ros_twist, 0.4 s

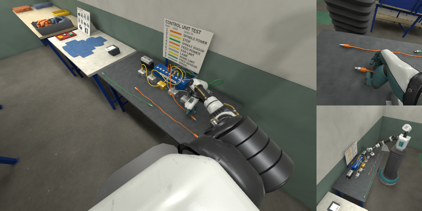R 248 -479 30, -41 -3 -91, 5 100 -5, 14, tips 17 27 106, 17 67 108, 6 44 75, -10 40 66, -21 39 59. Base. Head -33 55. Camera 52 -45 730, 48 -31 -82, -54 -84 0

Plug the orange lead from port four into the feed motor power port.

twist: {linear: {x: -0.035, y: -0.002, z: -0.028}, angular: {x: 0.00, y: 0.00, z: 0.10}}
gripper: {position: 0.006}
thumb: {thumb_x: 0.001, thumb_y: 0.010, thumb_z: -0.003}
index: {index_x: 0.002, index_y: -0.010, index_z: -0.005}
middle: {middle_x: 0.000, middle_y: 0.000, middle_z: -0.004}
ring: {ring_x: 0.000, ring_y: 0.000, ring_z: 0.000}
little: {little_x: 0.002, little_y: 0.000, little_z: -0.003}
cmd_vel: {linear: {x: 0.000, y: 0.000}, angular: {z: 0.000}}
head: {pan: 0.00, tilt: 0.00}
